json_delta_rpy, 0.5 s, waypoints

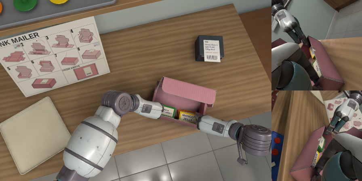R 665 -115 74, 38 -17 -91, 52 85 5, 0, tips 21 45 153, 24 73 156, 8 54 93. L 787 80 74, 31 -28 -91, 56 83 -6, 0, tips 22 -43 153, 25 -69 155, 9 -54 90. Camera 619 225 1007, 26 -10 -96, -29 -96 2

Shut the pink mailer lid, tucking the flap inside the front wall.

{"right": {"position": {"x": 19.6, "y": -6.0, "z": 6.8}, "rotation": {"roll": 1.8, "pitch": 3.3, "yaw": 5.0}, "thumb": {"thumb_x": 0.5, "thumb_y": 10.6, "thumb_z": -3.5}, "index": {"index_x": 2.1, "index_y": -14.5, "index_z": -4.6}, "middle": {"middle_x": 0.0, "middle_y": -0.4, "middle_z": -7.0}}, "left": {"position": {"x": 3.2, "y": 3.2, "z": 8.2}, "rotation": {"roll": 2.0, "pitch": 3.5, "yaw": 4.7}, "thumb": {"thumb_x": 0.7, "thumb_y": -10.6, "thumb_z": -3.7}, "index": {"index_x": 1.6, "index_y": 12.5, "index_z": -4.6}, "middle": {"middle_x": 0.0, "middle_y": -0.1, "middle_z": -7.6}}}
